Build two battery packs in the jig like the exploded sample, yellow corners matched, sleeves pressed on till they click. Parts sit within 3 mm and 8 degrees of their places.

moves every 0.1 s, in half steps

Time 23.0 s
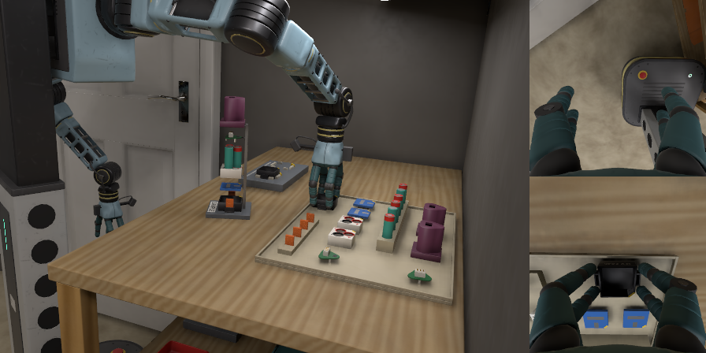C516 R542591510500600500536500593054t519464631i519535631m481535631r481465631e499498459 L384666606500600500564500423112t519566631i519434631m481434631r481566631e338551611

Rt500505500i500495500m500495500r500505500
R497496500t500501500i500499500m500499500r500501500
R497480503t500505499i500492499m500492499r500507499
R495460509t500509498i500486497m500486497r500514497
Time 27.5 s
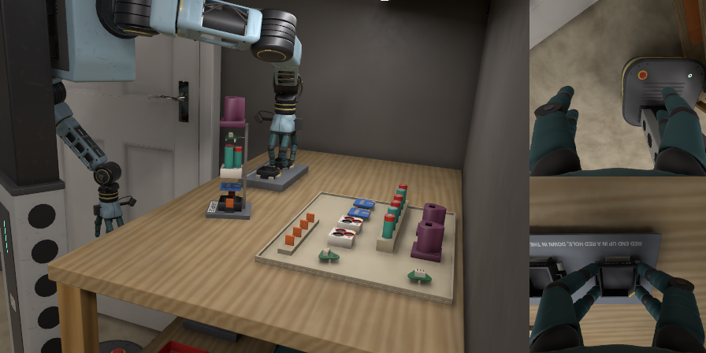C516 R520587580501600500537500593048t519468631i519532631m481532631r481468631e507503510 L384666607500600500564500423112t519566631i519434631m481434631r481566631e338550611

Rt500496500i500504500m500504500r500496500
Rt500495500i500506500m500506500r500494500
R499496496t500495500
R502482493t500497500
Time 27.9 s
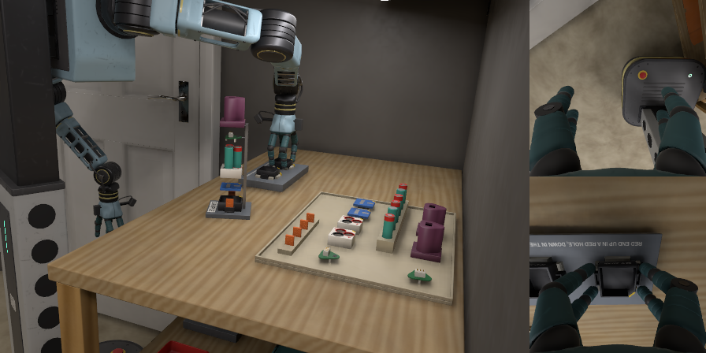C516 R520587580501600500537500593058t519462631i519537631m481537631r481462631e507503510 L384666607500600500564500423112t519566631i519434631m481434631r481566631e338550611

R509466482t500501500i500499500m500499500r500501500
R527462457t500505500i500492500m500492500r500508500
R549466427t500503500i500497500m500497500r500503500e513476436
R572478398t500505499i500493499m500493499r500507499e511480414
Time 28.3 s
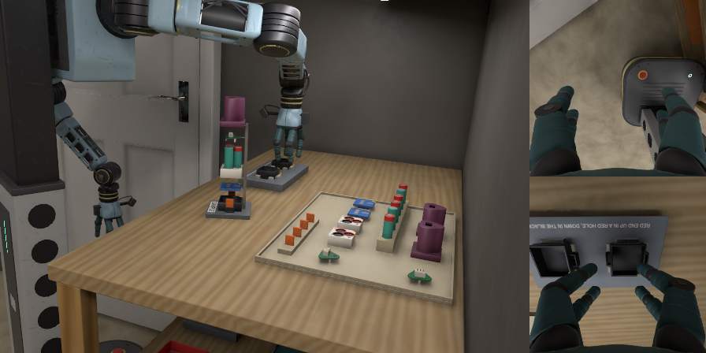C516 R525581573501600500537499593051t519466631i519533631m481533631r481466631e509500504 L384666607500600500564500423112t519566631i519434631m481434631r481566631e338550611

R586490377t500499500i500502500m500502500r500499500e506484405
R591496368t500499500i500502500m500502500e500490405
R594498365
R594498365498500501500
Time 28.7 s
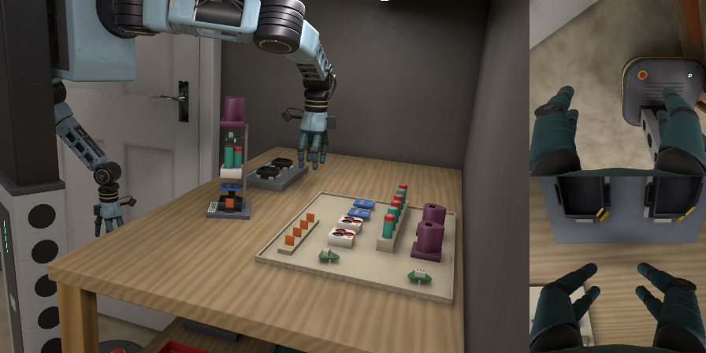C516 R540580551500600501537499593052t519465631i519534631m481534631r481466631e509498488 L384666606500600500564500423112t519566631i519434631m481434631r481566631e338550611

R594500365
R594498365
R594500362
R593502363e490498465
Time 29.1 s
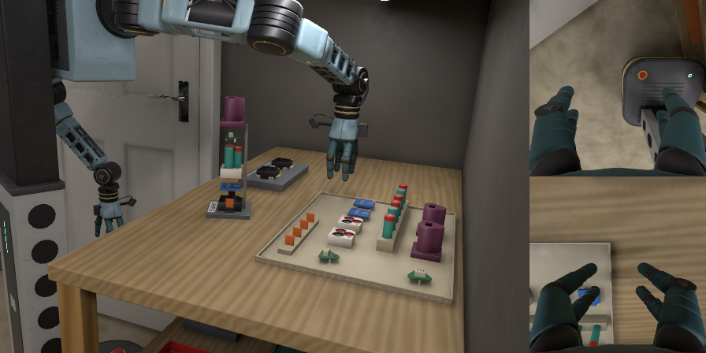C516 R556581528499600501537500593053t519465631i519534631m481534631r481466631e507498477 L384666606500600500564500423112t519566631i519434631m481434631r481566631e338550611

R591504370
R577516389
R561530410
R539538443
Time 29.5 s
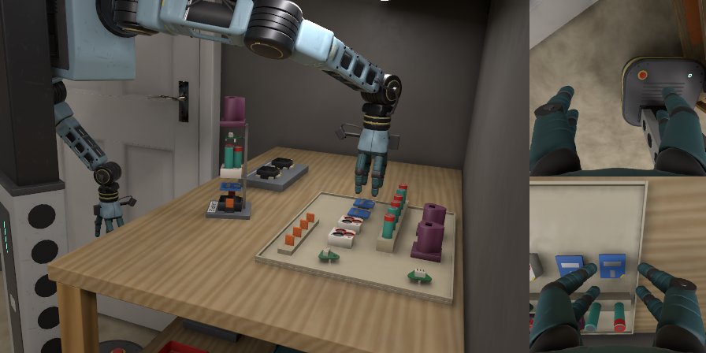C516 R568584510499600501537500593053t519465631i519534631m481534631r481466631e506500475 L385666606500600500564500423112t519566631i519434631m481434631r481566631e338550611

R519538469
R507526489
hold
hold
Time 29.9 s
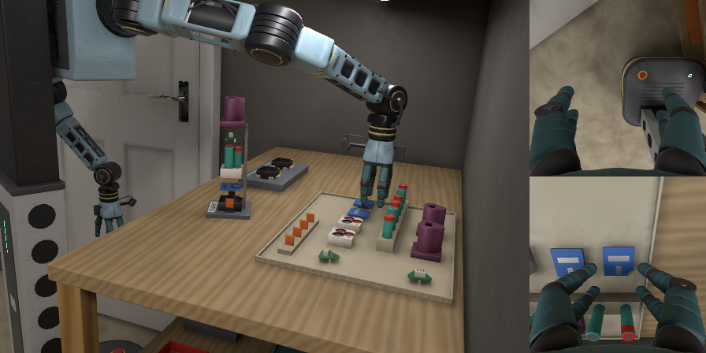C516 R570588507500600500537500593053t519465631i519534631m481534631r481466631e506503478 L384666606500600500564500423112t519566631i519434631m481434631r481566631e338550611

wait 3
R496498501
R495498504
hold
hold
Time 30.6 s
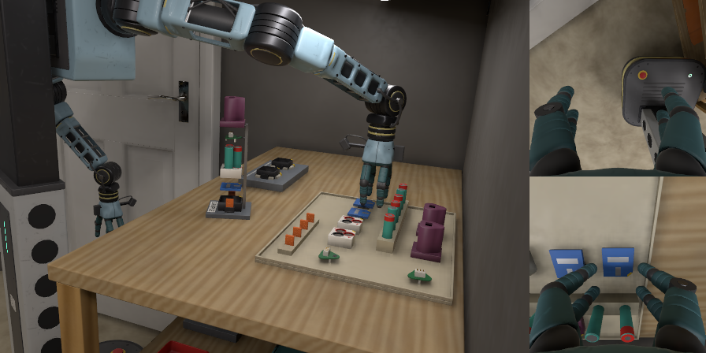C516 R570588508500600500537500593053t519465631i519534631m481534631r481466631e506503478 L384666606500600500564500423112t519566631i519434631m481434631r481566631e338550611

hold
R497502500500502500500
R497508500
R497514500
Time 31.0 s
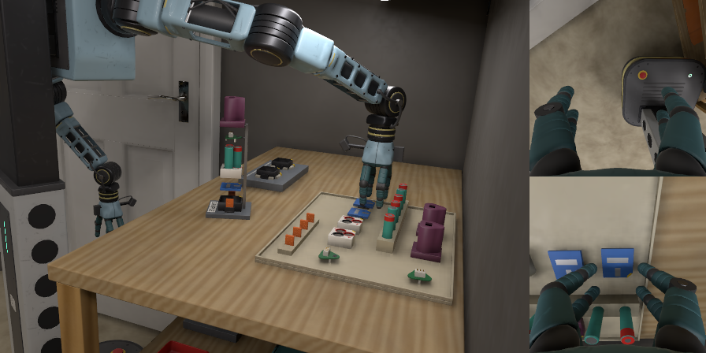C516 R570589508500600500538500592053t519465631i519534631m481534631r481466631e506503478 L384666606500600500564500423112t519566631i519434631m481434631r481566631e338550611

R498518501
R498514501
R498510501t500506500i500494500m500494500r500506500
R497504500t500512500i500488500m500488500r500512500
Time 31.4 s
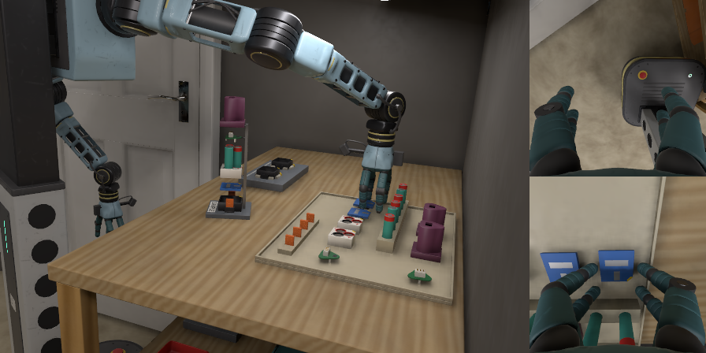C516 R570592508500600500538500592048t519468631i519532631m481532631r481468631e507505479 L384666606500600500564500423112t519566631i519434631m481434631r481566631e338550611

R496502498t500512500i500488500m500488500r500512500
Rt500502499i500496499m500496499r500504499
R497498500t500503499i500492498m500496498r500505498
R496482501499500498500t500506498i500486496m500492497r500508497
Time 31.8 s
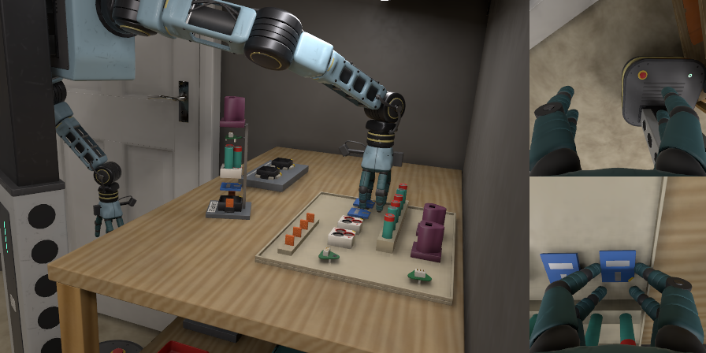C516 R570592508500600500538500592041t519472631i519529631m481523630r481477630e506505479 L384666606500600500564500423112t519566631i519434631m481434631r481566631e338550611

R494458505499500496500
R484430521497500493500t500511498i500485497m500491498r500508498
R468412544497500490500
R445418578496500488500e496456470
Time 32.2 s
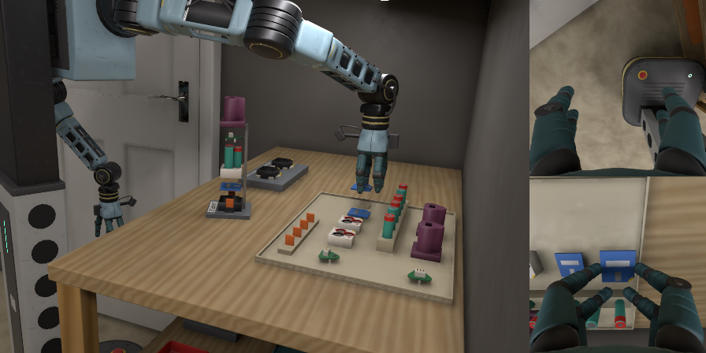C516 R567581512504600498538500592039t519473631i519529631m481514628r481485628e506500474 L384666606500600500564500423112t519566631i519434631m481434631r481566631e338550611

R424436607494500487500m500499500e501466494
R410462627494500487500e508478519
R404480636494500487500e514486543
R401494639494500487500
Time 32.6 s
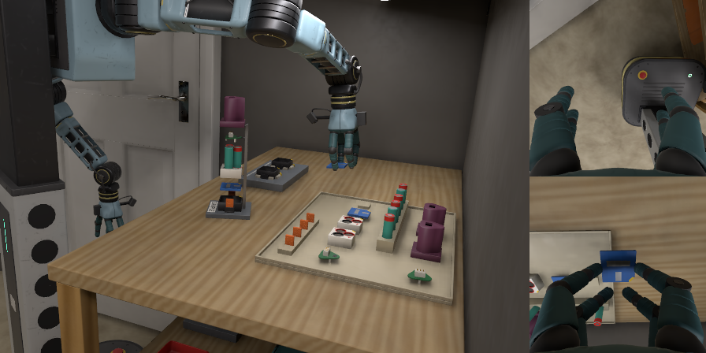C516 R554575533512599494538501592039t519473631i519529631m481514628r481486628e506495475 L384666606500600500564500423112t519566631i519434631m481434631r481566631e338550611

R401498639496500488500
R401498639497500487500
R401498639497500487500e511500606
R403498637496500485500e504500620
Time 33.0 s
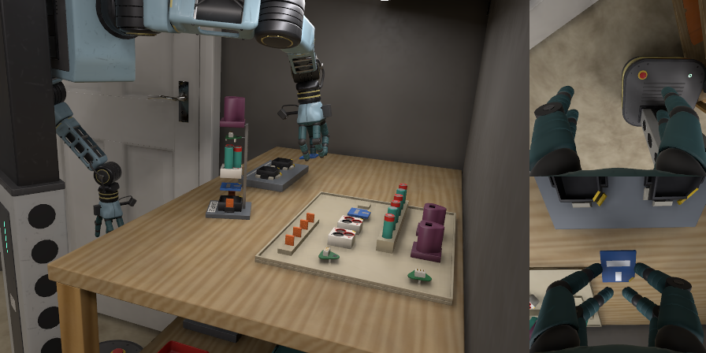C516 R539575557520598491538500592039t519473631i519529631m481514628r481486628e509495489 L384666606500600500564500423112t519566631i519434631m481434631r481566631e338550611

R406500635496500485500e495502625
R416508619496500485500e487510624
R428518599496498488500
R453526563498498491500
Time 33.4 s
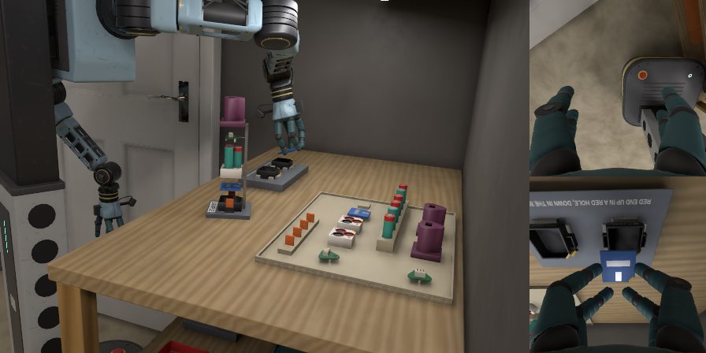C516 R526577576528595488538501592039t519473631i519529631m481514628r481486628e508496509 L384666607500600500564500423112t519566631i519434631m481434631r481566631e338550611

R472532533
R489526509
R496514501502500499500
hold
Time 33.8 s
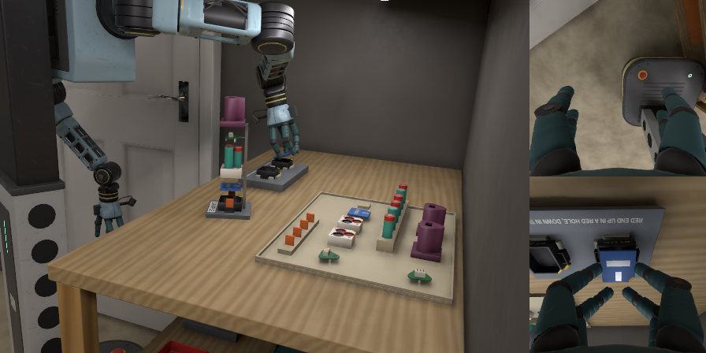C516 R524580579529595488538500593039t519473631i519529631m481514628r481486628e507499515 L384666607500600500564500423112t519566631i519434631m481434631r481566631e337550611

hold
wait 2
R500498497
R501500494
hold
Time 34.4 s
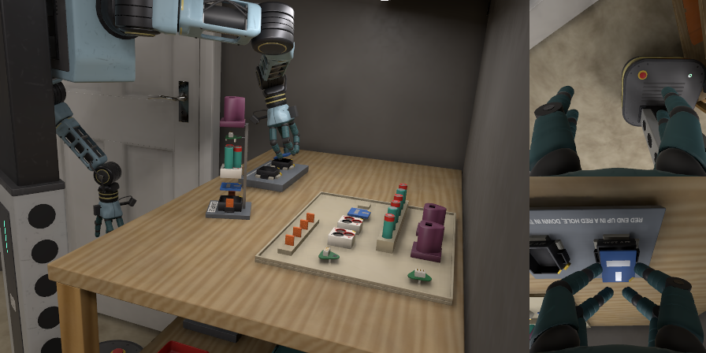C516 R524581579529595488538500593039t519473631i519529631m481514628r481486628e507499515 L384666607500600500564500423112t519566631i519434631m481434631r481566631e337551611

hold
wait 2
R499498498499500498500
R497496497496502495500
R497498497
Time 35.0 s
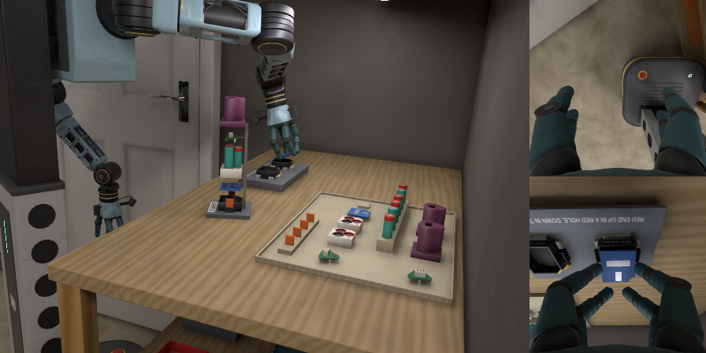C516 R524581579530595487538500592039t519473631i519529631m481514628r481486628e507499515 L384666607500600500564500423112t519566631i519434631m481434631r481566631e337551611

R497500497497502497500
R499504498
R499506498
R499508498
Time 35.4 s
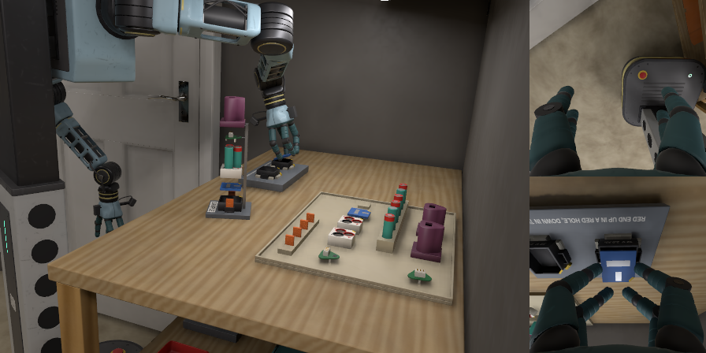C516 R524581578531594486539501592039t519473631i519529631m481514628r481486628e506499516 L384666607500600500564500423112t519566631i519434631m481434631r481566631e337551611

R499508498
R499506498
hold
hold
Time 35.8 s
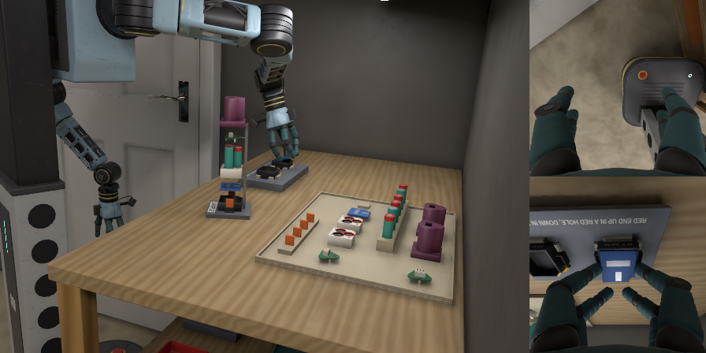C516 R524582578531594486539501592039t519473631i519529631m481514628r481486628e506500516 L384666607500600500564500423112t519566631i519434631m481434631r481566631e337551611

hold
R499500498t500506499i500488497
Rt500502500i500496499
R499502498t500499500i500501500m500501500r500499500
Rt500497500i500503500m500503500r500497500
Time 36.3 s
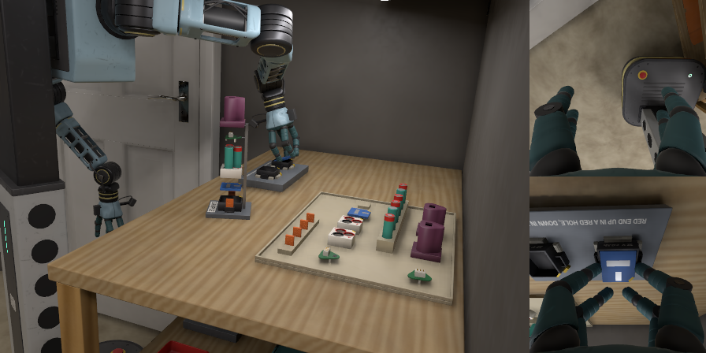C516 R524583579531594486539501592042t519471631i519530631m481514628r481486628e506500516 L384666607500600500564500423112t519566631i519434631m481434631r481566631e337551611

Rt500495500i500505500m500506501r500494501
Rt500492500i500508500m500515502r500485502
Rt500496500m500516503r500484503
R500498497i500501500m500513502r500487502
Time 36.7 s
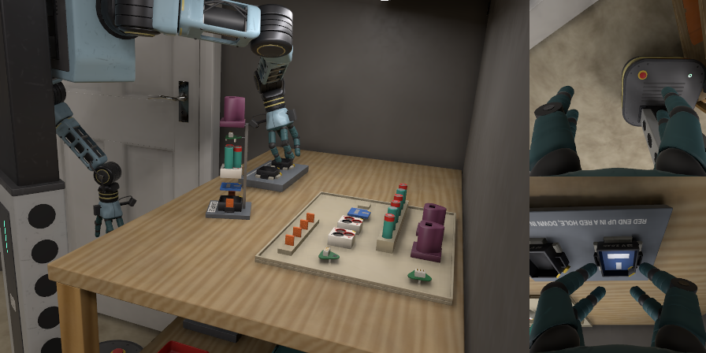C516 R524583579531594486539501592055t519465631i519537631m481528630r481472630e506500516 L384666607500600500564500423112t519566631i519434631m481434631r481566631e337551611

Rt500501500i500498500m500508501r500492501
hold
R499490496502504499500
R502476490502512499500
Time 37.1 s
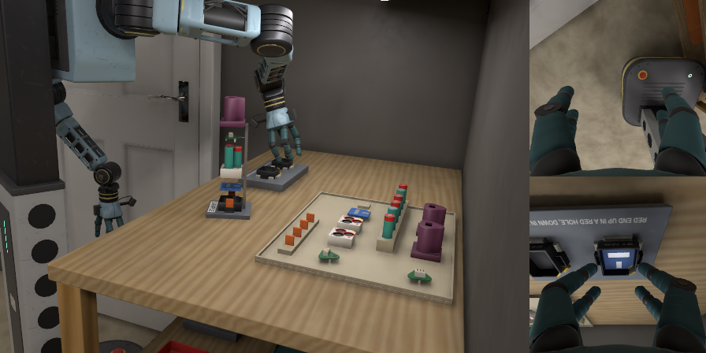C516 R524582578531594486540500592053t519466631i519535631m481533631r481467631e506500516 L384666607500600500564500423112t519566631i519434631m481434631r481566631e337551611

R509468470506524498500t500499500m500502500r500498500
R522468438509540498500
R536478401512554498500e519482412
R548488374514562499500e517482391
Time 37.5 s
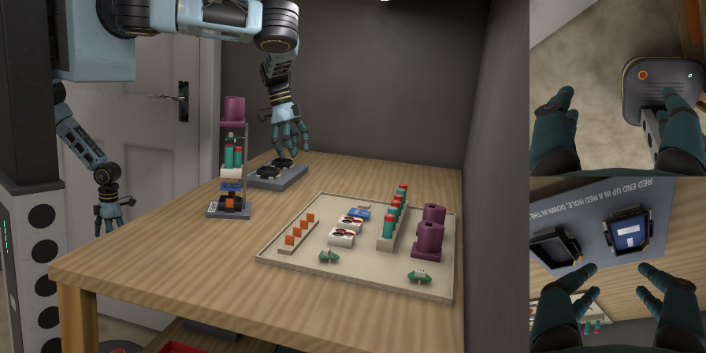C516 R527578570530594484556496583053t519465631i519535631m481534631r481466631e508498507 L384666607500600500564500423112t519566631i519434631m481434631r481566631e338550611

R554494359514564499500
R556498352514564502500
R556498350514562502500
R556498350515562503500
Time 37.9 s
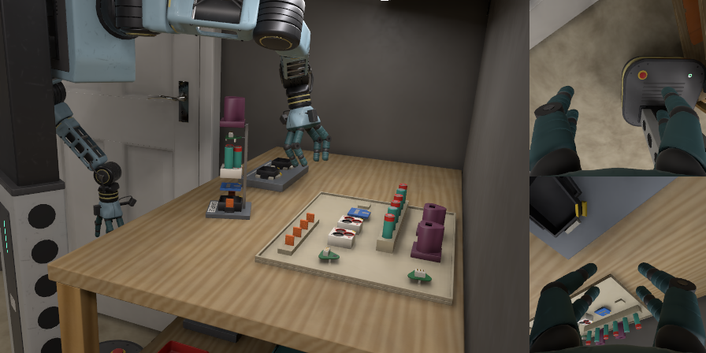C516 R537577543523596483584489553053t519465631i519535631m481534631r481465631e509496486 L384666606500600500564500423112t519566631i519434631m481434631r481566631e337551611

R556500350515562503500
R558500348517564505500
R558500348516564507500e460492399
R558498348516562507500
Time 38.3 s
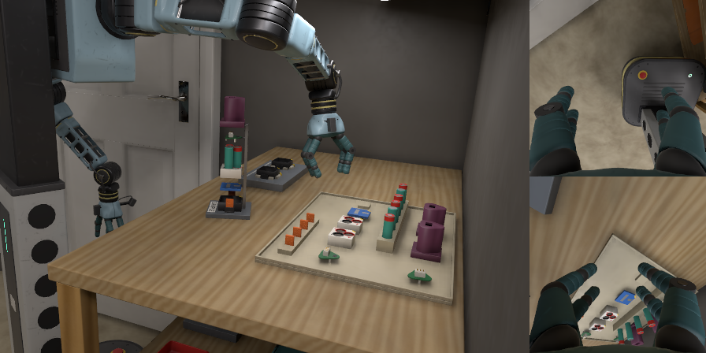C516 R546577518514598486598489518053t519465631i519535631m481534631r481465631e503496466 L384666606500600500564500423112t519566631i519434631m481434631r481566631e338551611

R556502352518562509500
R554512354518560509500
R550526370519560511500
R540540396519560511500
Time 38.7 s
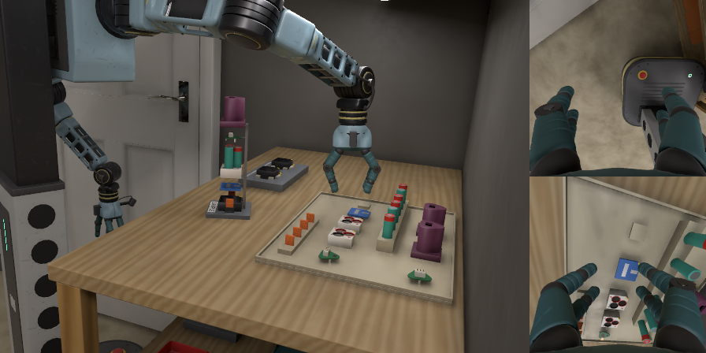C516 R555580495504600494598495482053t519465631i519535631m481535631r481465631e497496455 L384666606500600500564500423112t519566631i519434631m481434631r481566631e338550611

R526548427518550509500
R514546460509534505500
R505534481504518502500
R499518496
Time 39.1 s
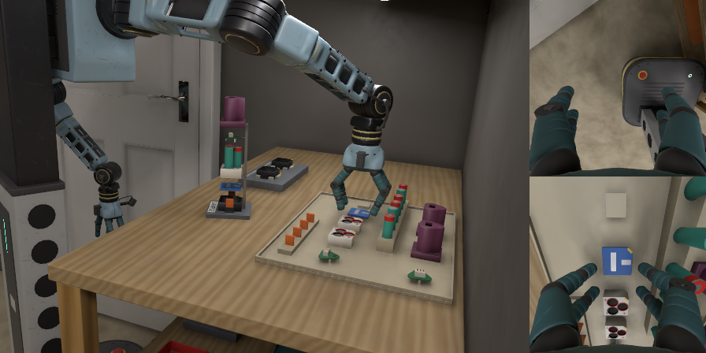C516 R557588488499600500593500463053t519465631i519535631m481535631r481465631e497498456 L385666606500600500564500423112t519566631i519434631m481434631r481566631e338550611

hold
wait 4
R497498503
hold
hold
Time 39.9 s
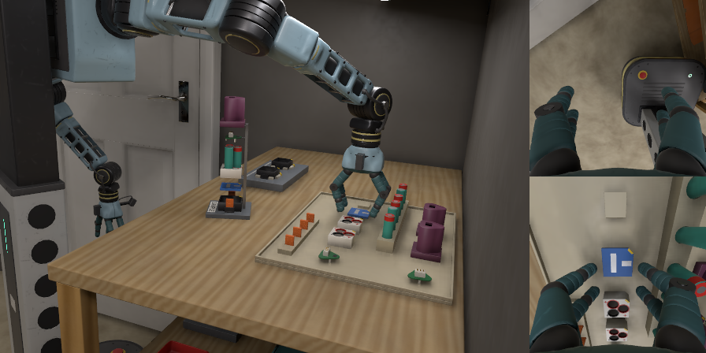C516 R557588488500600500593500463053t519465631i519535631m481535631r481465631e497498456 L384666606500600500564500423112t519566631i519434631m481434631r481566631e338550611

hold
R497504500
R497508500502500499500
R497514500
R498516501
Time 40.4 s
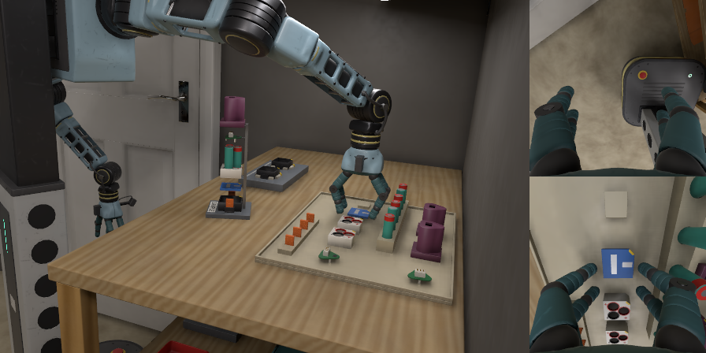C516 R557590488500600500593500463053t519465631i519535631m481535631r481465631e497498457 L384666606500600500564500423112t519566631i519434631m481434631r481566631e338550611

R498514501
R497510500t500506500i500494500m500494500r500506500
R497506500t500512500i500488500m500488500r500512500
R497504500t500512500i500488500
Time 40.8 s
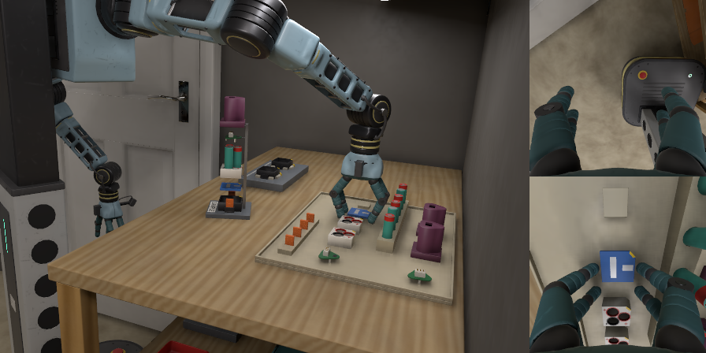C516 R557592488500600500593500463048t519468631i519532631m481532631r481468631e498499457 L384666606500600500564500423112t519566631i519434631m481434631r481566631e338550611

Rt500502500i500497499m500497500r500503500
R498498501t500503499i500492498m500496499r500504499
R498482501498500501500t500506497i500487496m500492497r500508497
R495460504497500503500t500508497i500486496m500491497
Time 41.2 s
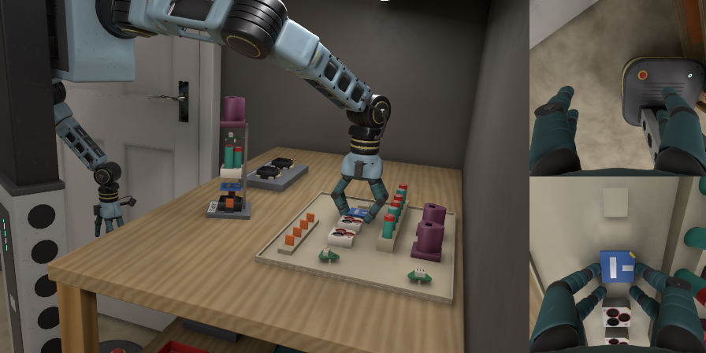C516 R557592488500600500593500463040t519472631i519529631m481523630r481477630e498499457 L384666606500600500564500423112t519566631i519434631m481434631r481566631e338550611

R485432517494500502500t500511498i500484497m500490498r500509498
R469414535490500503500i500485497m500494499
R445418565487502506500
R423434593485502507500i500484496m500499500
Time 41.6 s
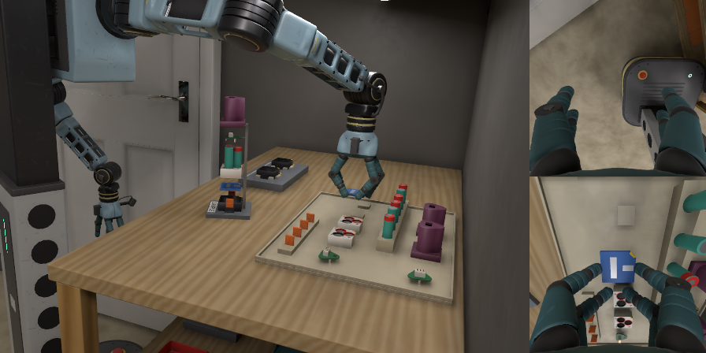C516 R555581492499600497593500463039t519473631i519529631m481514628r481485628e496496455 L384666606500600500564500423112t519566631i519434631m481434631r481566631e338550611

R407458611485500507500e519490523
R399478623485500507500e528490541
R395490625487500506500
R394496627487500506500
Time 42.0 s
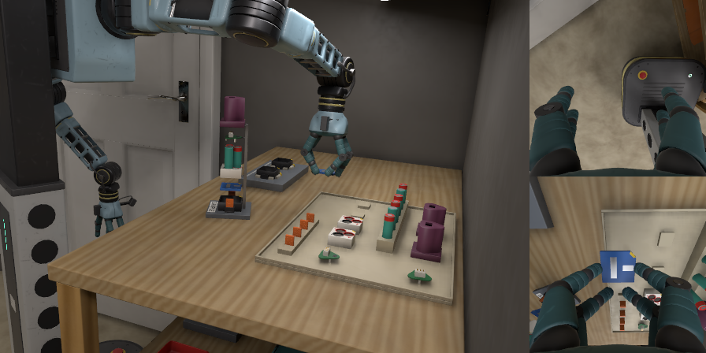C516 R538575513495599487593500462039t519473631i519529631m481514628r481486628e500495460 L385666606500600500564500423112t519566631i519434631m481434631r481566631e338551611

R391498626485500507500
R391500626485500507500
R393500625487500506500e537502616
R399502620487500506500
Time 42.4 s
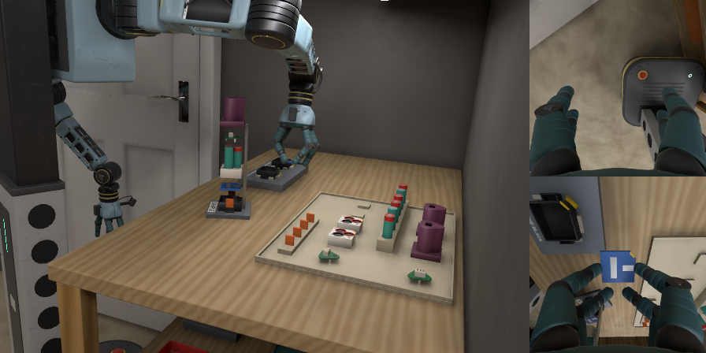C516 R523575531492598480593500462039t519473631i519529631m481514628r481486628e507496476 L384666606500600500564500423112t519566631i519434631m481434631r481566631e338551611

R412510604487500506500
R427518585488500507500
R450528556
R471532528
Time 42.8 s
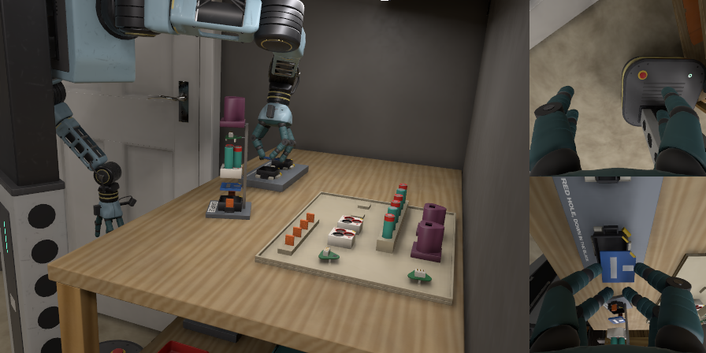C516 R509577549488595471593500462039t519473631i519529631m481514628r481486628e510498493 L384666607500600500564500423112t519566631i519434631m481434631r481566631e337551611

R489524509
R497512500500502500500
hold
hold
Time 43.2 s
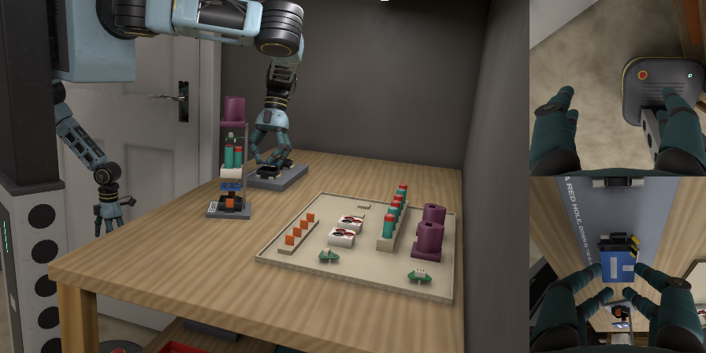C516 R508580550488595471592500462039t519473631i519529631m481514628r481486628e509499496 L384666606500600500564500423112t519566631i519434631m481434631r481566631e337551611

hold
hold
hold
R499500498
R499500496
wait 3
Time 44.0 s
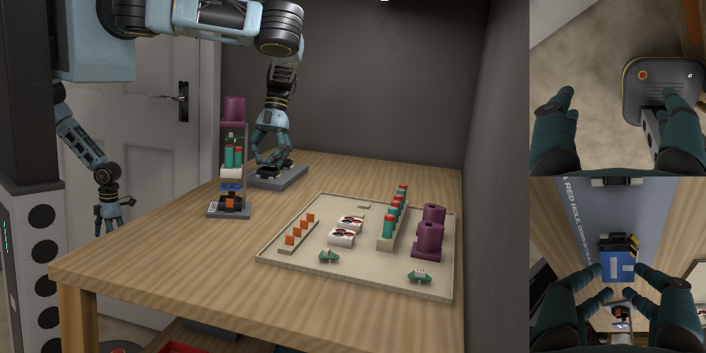C516 R508580550488595471592500462039t519473631i519529631m481514628r481486628e509499495 L384666606500600500564500423112t519566631i519434631m481434631r481566631e337551611

hold
R500498500498498501500
hold
R500500500497498503500
R500502500
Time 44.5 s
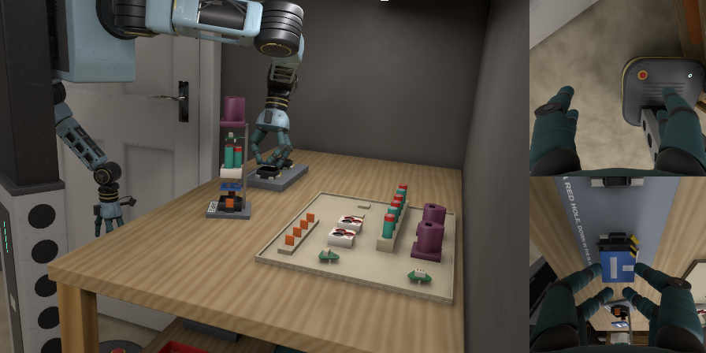C516 R508580550487594470593501462039t519473631i519529631m481514628r481486628e509500496 L384666606500600500564500423112t519566631i519434631m481434631r481566631e337551611

R499504498
R499506498
R499508498
R499508498
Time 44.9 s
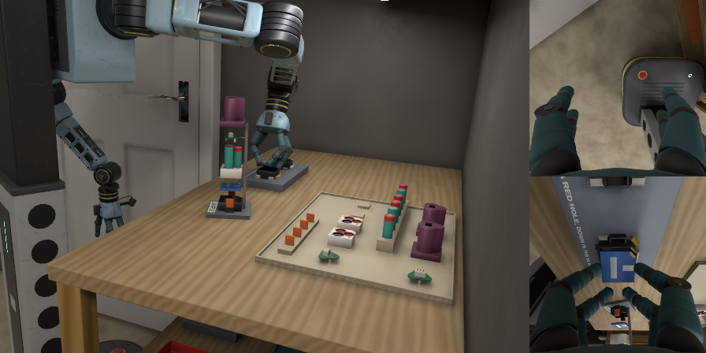C516 R508582550487594469593501463039t519473631i519529631m481514628r481486628e509500497 L384666606500600500564500423112t519566631i519434631m481434631r481566631e337551611

R499508498
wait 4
Rt500505499i500492498
R499500498t500499500i500499500
Rt500498500i500502500m500502500r500498500
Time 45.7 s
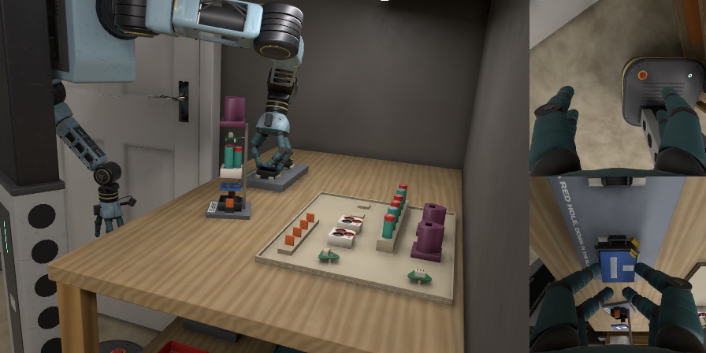C516 R508583550487594469593501463041t519472631i519529631m481514628r481486628e509501497 L384666606500600500564500423112t519566631i519434631m481434631r481566631e337551611

Rt500496500i500504500m500505500r500495500
Rt500492500i500508500m500515502r500485502
Rm500516502r500484502
Rt500498500i500502500m500514502r500486502
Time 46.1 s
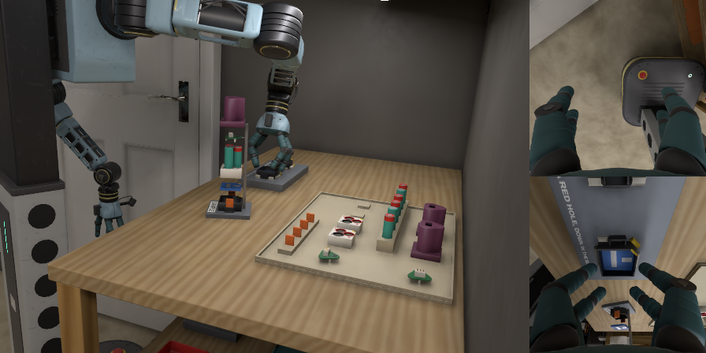C516 R508583550487594469593501463054t519465631i519536631m481525630r481475629e509501497 L384666606500600500564500423112t519566631i519434631m481434631r481566631e337551611

Ri500499500
Ri500498500m500505501r500495501
hold
R500490497
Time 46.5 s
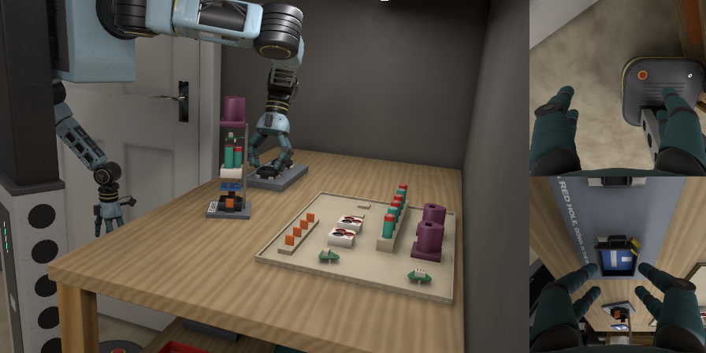C516 R508583550487594469593501463053t519466631i519535631m481533631r481467631e509501497 L384666606500600500564500423112t519566631i519434631m481434631r481566631e337551611

R502476490502500499500
R516468469506500498500t500512500i500488500m500488500r500512500
R535470438507498497500
R554478405510498497500t500512500i500488500m500488500r500512500e491478397
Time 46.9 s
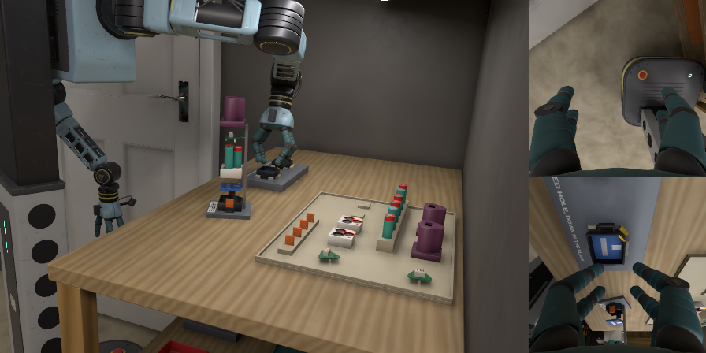C516 R512578545488595472593501463034t519476631i519526632m481524631r481475631e509499491 L384666607500600500564500423112t519566631i519434631m481434631r481566631e337551611

R567488379510498497500t500503499i500495499m500495499r500504499e481480381
R570494361510500497500t500506498i500490497m500491497r500509497e470482373
R568498355511500494500t500502500i500497499m500498500r500502500
R560498349511500494500t500505499i500493498m500494499r500506499
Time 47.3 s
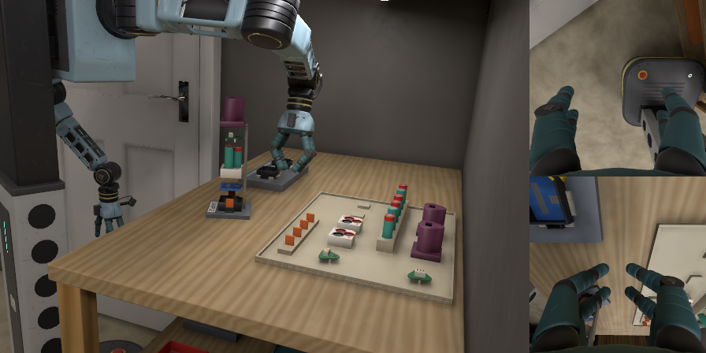C516 R523577522491597479593501463021t519481630i519519630m481518630r481482630e505496470 L384666606500600500564500423112t519566631i519434631m481434631r481566631e338550611

R551498346511500494500t500498501i500502501m500503501r500497501
R538498341509498495500t500498501i500502501m500502501r500498501
R523498337509498495500m500503501
R509498336509498495500
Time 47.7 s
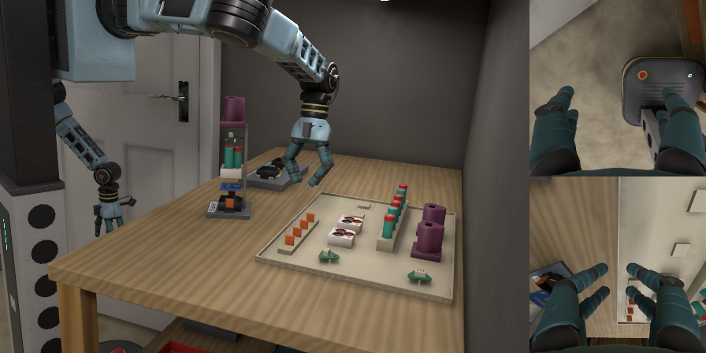C516 R529577496493599486593501464024t519480631i519520631m481519631r481480631e492495449 L384666606500600500564500423112t519566631i519434631m481434631r481566631e338550611

R493498336511500494500
R479500337509500495500e380498415
R465500338509500495500e373498425
R456500343509500495500e371500439
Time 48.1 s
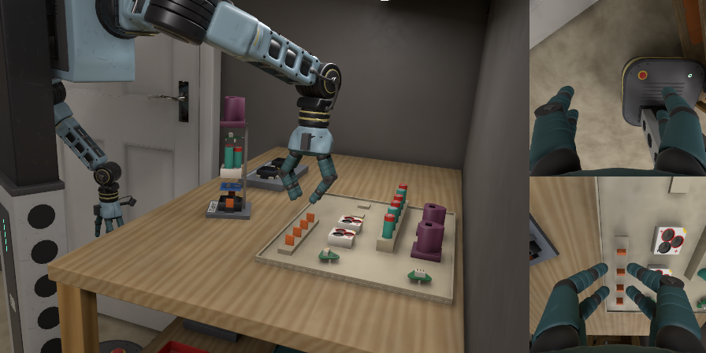C516 R526577469496600492593501464024t519480631i519520631m481520631r481480631e472495434 L384666606500600500564500423112t519566631i519434631m481434631r481566631e338550611

R449502348509500495500e370494450
R450508361509500495500e386498466
R454520383509500495500
R465530415509500495500
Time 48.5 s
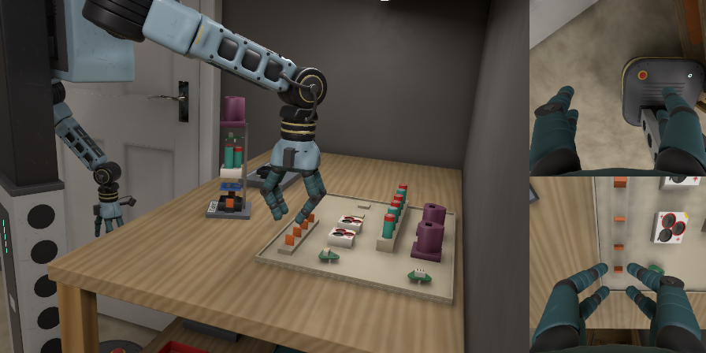C516 R518579446499600498593500464024t519480631i519520631m481520631r481480631e452495428 L384666606500600500564500423112t519566631i519434631m481434631r481566631e338551611

R480536449
R490530478
R497520493
hold
